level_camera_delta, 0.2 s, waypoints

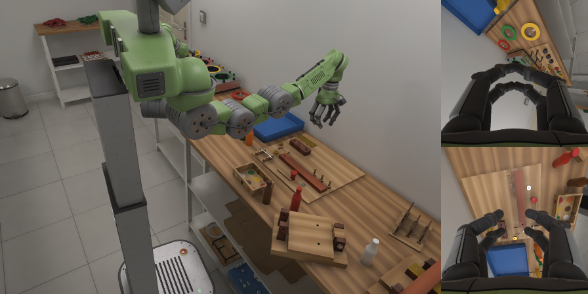R 451 667 1102, 4 100 -7, -91 0 -42, 35, tips 18 -25 146, 18 26 147, -18 25 146, -18 -26 147. L -134 604 1549, 40 71 58, -92 34 21, 0, tips 18 7 141, 18 -3 142, -18 -5 141, -18 5 141. Base. Camera 961, 2 59 80, 100 -4 0

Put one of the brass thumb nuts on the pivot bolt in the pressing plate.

R496499509499500500501t500500501i500500500m500500500r500500499 L496505509499500500500t500504503i500496503m500496503r500504503 B501536517
